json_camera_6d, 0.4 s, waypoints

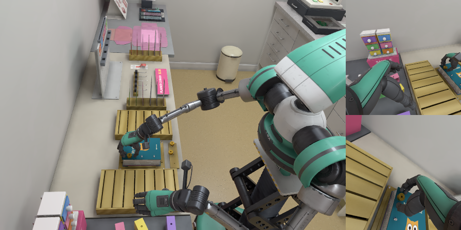R -196 179 1241, -8 74 67, -99 -11 1, 33, tips 15 23 124, 23 70 126, 6 70 125, -9 40 62, -22 40 57. L -65 279 940, -17 26 95, 98 -4 18, 96, tips 15 12 123, 21 -106 124, 4 -106 125, -13 -107 122, -28 -104 102. Base. Camera 1001, 9 -75 -65
{"right": {"position": [-0.196, 0.179, 1.241], "rotation": [-0.083, 0.663, -0.744, -0.993, -0.114, 0.010], "gripper": 0.033, "thumb": [0.015, 0.023, 0.124], "index": [0.023, 0.070, 0.126], "middle": [0.006, 0.070, 0.125], "ring": [-0.009, 0.040, 0.062], "little": [-0.022, 0.040, 0.057]}, "left": {"position": [-0.065, 0.279, 0.940], "rotation": [-0.082, -0.966, 0.245, 0.982, -0.037, 0.183], "gripper": 0.096, "thumb": [0.015, 0.012, 0.123], "index": [0.021, -0.106, 0.124], "middle": [0.004, -0.106, 0.125], "ring": [-0.013, -0.107, 0.122], "little": [-0.028, -0.104, 0.102]}, "base": [0.000, 0.000, 0.000]}

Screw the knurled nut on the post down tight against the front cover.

{"right": {"position": [-0.198, 0.177, 1.241], "rotation": [0.667, 0.534, -0.521, -0.741, 0.401, -0.539], "gripper": 0.031, "thumb": [0.015, 0.024, 0.125], "index": [0.023, 0.069, 0.126], "middle": [0.006, 0.070, 0.125], "ring": [-0.010, 0.040, 0.065], "little": [-0.022, 0.040, 0.059]}, "left": {"position": [-0.065, 0.278, 0.940], "rotation": [-0.082, -0.966, 0.246, 0.982, -0.037, 0.183], "gripper": 0.096, "thumb": [0.015, 0.012, 0.123], "index": [0.021, -0.106, 0.124], "middle": [0.004, -0.106, 0.125], "ring": [-0.013, -0.107, 0.122], "little": [-0.028, -0.104, 0.102]}, "base": [0.000, 0.000, 0.000]}
